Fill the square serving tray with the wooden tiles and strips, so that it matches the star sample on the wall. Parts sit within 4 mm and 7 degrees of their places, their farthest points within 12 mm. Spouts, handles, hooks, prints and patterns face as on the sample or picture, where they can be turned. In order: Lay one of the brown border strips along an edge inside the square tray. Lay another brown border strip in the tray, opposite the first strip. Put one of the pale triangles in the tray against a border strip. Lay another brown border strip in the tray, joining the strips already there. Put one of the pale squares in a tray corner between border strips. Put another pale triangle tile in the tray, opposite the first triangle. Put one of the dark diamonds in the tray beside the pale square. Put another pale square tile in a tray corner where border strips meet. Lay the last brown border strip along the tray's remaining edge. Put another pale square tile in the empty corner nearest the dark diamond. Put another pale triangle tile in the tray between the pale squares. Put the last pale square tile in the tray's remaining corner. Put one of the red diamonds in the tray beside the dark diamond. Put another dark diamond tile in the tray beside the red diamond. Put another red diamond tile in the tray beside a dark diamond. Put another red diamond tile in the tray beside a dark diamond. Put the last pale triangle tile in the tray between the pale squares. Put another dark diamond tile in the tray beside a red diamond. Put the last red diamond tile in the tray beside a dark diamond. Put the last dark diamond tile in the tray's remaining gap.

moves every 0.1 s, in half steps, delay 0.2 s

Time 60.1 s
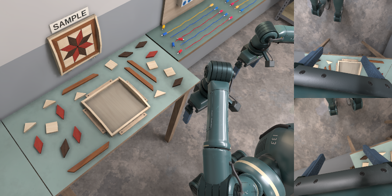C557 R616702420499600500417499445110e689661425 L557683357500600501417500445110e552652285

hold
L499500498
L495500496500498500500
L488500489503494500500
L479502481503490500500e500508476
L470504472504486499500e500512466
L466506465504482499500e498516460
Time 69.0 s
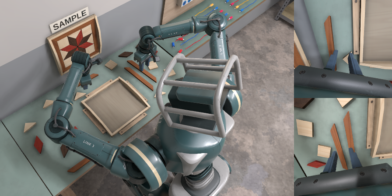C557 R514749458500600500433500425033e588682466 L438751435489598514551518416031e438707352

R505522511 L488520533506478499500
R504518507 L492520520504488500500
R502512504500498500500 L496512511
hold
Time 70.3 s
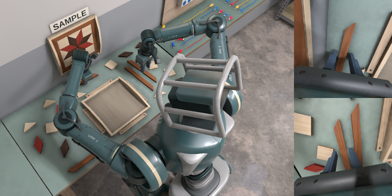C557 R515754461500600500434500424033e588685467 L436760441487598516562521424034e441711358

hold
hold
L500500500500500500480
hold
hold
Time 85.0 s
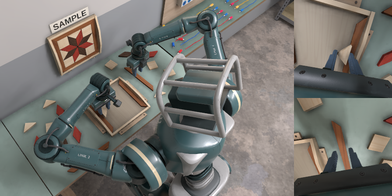C557 R505754454499600500569501573033e575674460 L467754396500600500427500432033e431709332

R500510500 L501508502
R498520501 L504514503499500498500
R499526498 L504516503
R499522498 L501512502
R500516500 L500510500
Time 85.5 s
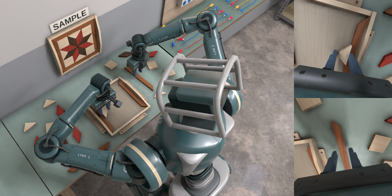C557 R505757454499600500569500573033e574676461 L467756397501600500427501432033e431710332

R501510502 L500510500
L497508499
R500502500 L496504497
hold
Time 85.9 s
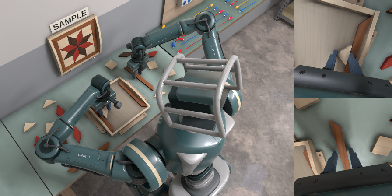C557 R505760454499600500569500573033e574677461 L467758397501600500427501432033e431711332

L499500498
hold
hold
R500500500500500500480 L500500500500500500510
L500500500500500500506
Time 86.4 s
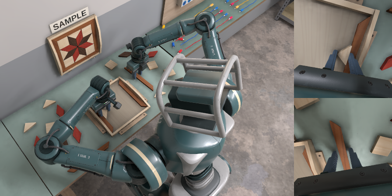C557 R505760454499600500569500573033e574677461 L467758396501600500427501432033e431711331

hold
hold
hold
hold
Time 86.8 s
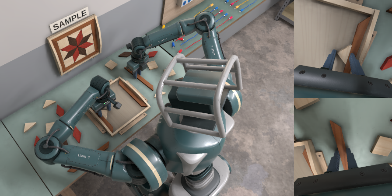C557 R505760454499600500569500573020e574677461 L467758396501600500427501432039e431711331

R500492500500500500492 L500490500
R500478500 L500474500
R499464494500496500500 L497462499
R495456482502488499500 L495460498500498500500
R493460463502476499500 L484470495500490500500
R490472445499464498500 L468486489500482500500
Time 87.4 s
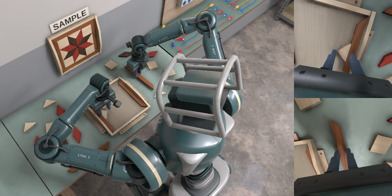C557 R505755454499600500567500574020e575674460 L467753396501600500427501432039e431709331

R487484426499452498500 L448496481500472500522
R485494411500442500500 L432500476500462500500
R484500401500436500500e459492480 L419500472500454500500
R483502399498436501500e453492477 L410500469498450501500e498496443
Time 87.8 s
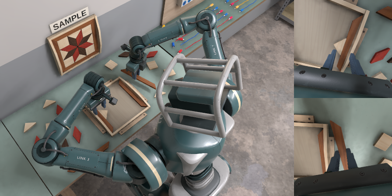C557 R502750441500600501544499590020e570672457 L459750394501600500438501421047e429708324

R483500399497436499500 L405500467499448503500e500492446
R483500399497434499500 L405500467501448502500
R483500399500434500500 L405502467500448500500
R483500399500434500500 L404500465500446500500
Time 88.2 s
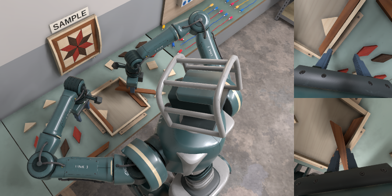C557 R498750417500600500492500600020e560671452 L438750386501600500474501403061e429708312

R484500405500440500500 L410500467501450502500
R484500414497446499500 L419500472501454502500
R486502428497454499500 L433504478500462500500
R490504445498464501500 L448514481498472501500
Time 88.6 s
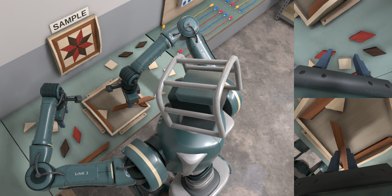C557 R495750400500600501454499589020e547673445 L421750380501600501506501400061e430708306

R495508462500476500500 L464520487498480501500
R497516477500484500500 L479522493500488500500
R498516487 L487516497501494502500
L495508498
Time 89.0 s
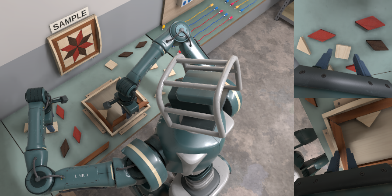C557 R493752389501600501434500575020e541675441 L411753376501600501526500404061e430709305

R500502500498500501500
hold
hold
R500508500502500499500 L500512500
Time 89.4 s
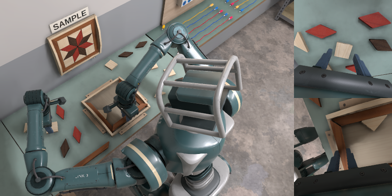C557 R493753388500600500433500574020e541676441 L410754376500600501527501404061e430710304

R500518500 L500524500
R500518500 L500528500
R500514500 L500520500
R500512500e496498496 L500514500
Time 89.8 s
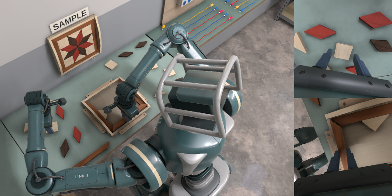C557 R493755388501600501433500574020e540677440 L410757376500600501527501404061e430711304

R499510498 L500510500
R498506496 L500506500
R500504496
hold
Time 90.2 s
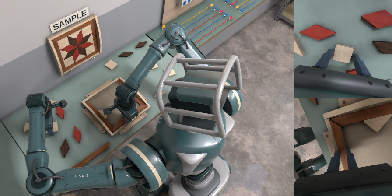C557 R493758388501600501433500574020e539677440 L410760376500600501527501404061e430712304

hold
hold
hold
R500500500500500500510 L500500500500500500480
R500500500500500500506
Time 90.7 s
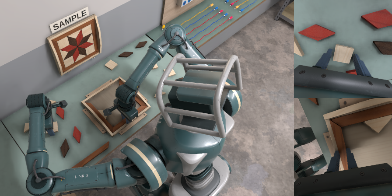C557 R493758388500600501433500574020e539677439 L410760376500600501527501404061e430712304

hold
hold
R500496500 L500498500
R500484500 L500484500
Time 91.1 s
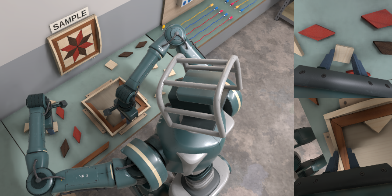C557 R493758388500600501433500574026e539677439 L410760376500600501527501404048e430712304

R501472502 L503470501500500500492
R509464509 L515460504500496500500
R519464520500504500520 L532460506499494498500
R533476535500506500500 L556466510500488500500
